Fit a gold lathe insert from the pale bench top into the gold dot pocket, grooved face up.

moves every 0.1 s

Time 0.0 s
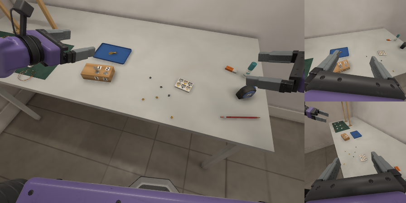C557 R568580330429543556558492581094e629582223 L441577355546543577580517443094e363574251

R500500500500500500460
R492502505497503498460
R479505514493507496460
R465511522489511493460
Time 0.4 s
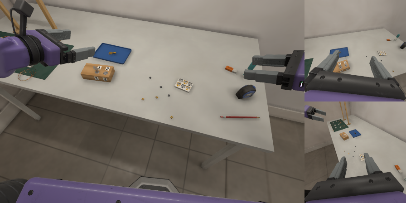C557 R564581333432547556561494579040e629580225 L441577356546543577580517443094e362574251

R456516528487513491500
R452522528486514491500
R450528525487514491500
R449533519488513492500
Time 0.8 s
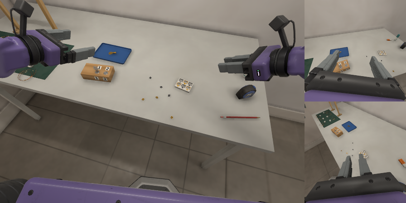C557 R549588341446562557572499569024e630565241 L441578355546543577580517443094e363574251

R450538513488512492500
R451543507489512492500
R453546502489511493500
R455549496490511493500
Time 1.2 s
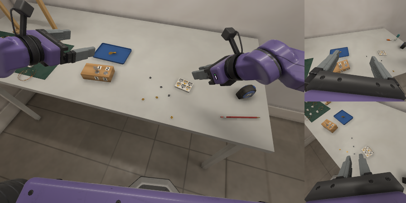C557 R535600344458572555579501561024e622551259 L441578355546543577580517443094e363574251

R459551491490511493500
R462553487490510493500
R464555485490510494500
R465555487492509495500
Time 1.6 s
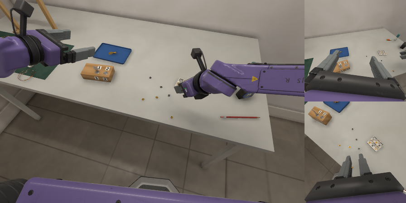C557 R521619340471582549587501550024e609545276 L441577356546543577580517443094e363574251

R467555491493507496500
R469552495495505496500
R472547498496504497500
R479535499497503498500
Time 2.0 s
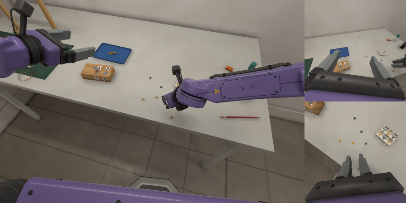C558 R512634339477586546589500545024e595548290 L441578355546543577580517443094e363574251

hold
hold
hold
hold
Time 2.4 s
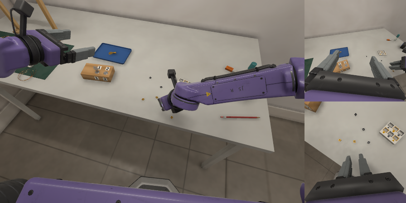C557 R509639339479587545590500543024e591550293 L441577356546543577580517443094e363574251

hold
R495507511
R490513522500499500500
R485521534500498500500
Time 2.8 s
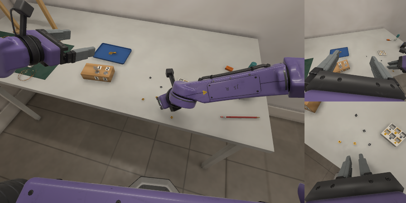C557 R507641343478587545590500544024e590552295 L441577356546543577580517443094e363574251

R482524540500497500500
R482524539500497500500
R484521535500497500500
R489518525
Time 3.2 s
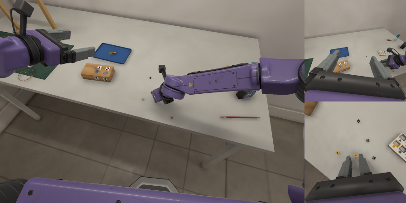C558 R503648353477587543589500546024e582558300 L441578355546543577580517443094e363574251

R493516517
R496514509
R498511505
R499507502
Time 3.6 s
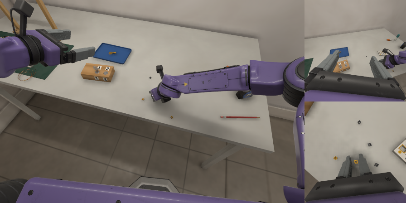C557 R500653358477587543588500547024e578563302 L441577355546543577580517443094e363574251

hold
hold
hold
R500501501
R500500501500500500494
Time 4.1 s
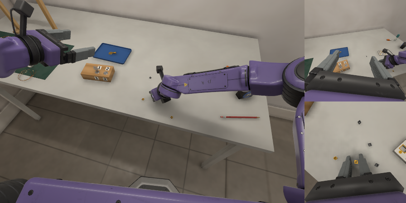C557 R500653358477587544588500547024e578563303 L441577356546543577580517443094e363574251

hold
hold
hold
R500499501501500500490
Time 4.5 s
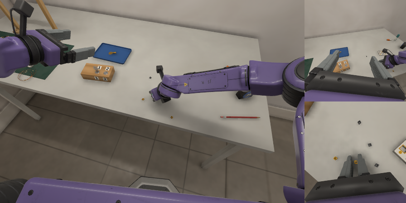C557 R500653358477587544588500547018e578563302 L441577355546543577580517443094e363574251

hold
R500499500500500500497
R500496500
R500493499
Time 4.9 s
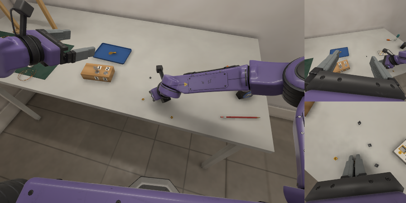C557 R500653358477587544588500547009e578563302 L441577355546543577580517443094e363574251

R500487500
R500484499
R500487500
hold
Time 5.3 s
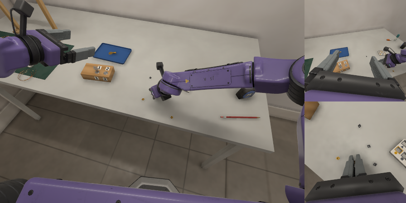C557 R500648358477587544588500547009e579560302 L441577356546543577580517443094e363574251

hold
hold
hold
R510498503500494500500
R519496506500487500500
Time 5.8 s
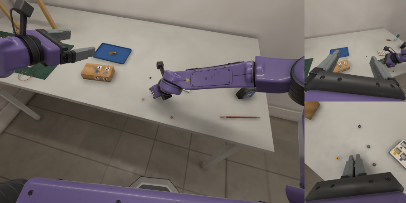C557 R501648358476587543588500548009e580560301 L441578355546543577580517443094e363574251

R528494508500482500500
R531494509500480500500
R531496509500479501500
R531498510500479501500
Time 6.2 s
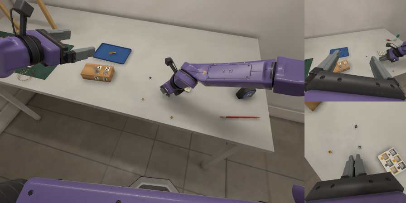C557 R511646361467587537574500567009e589560298 L441577355546543577580517443094e362574251

R531501509500479501500
R531503509500479500500
R532505509500479500500
R529506508501480500500
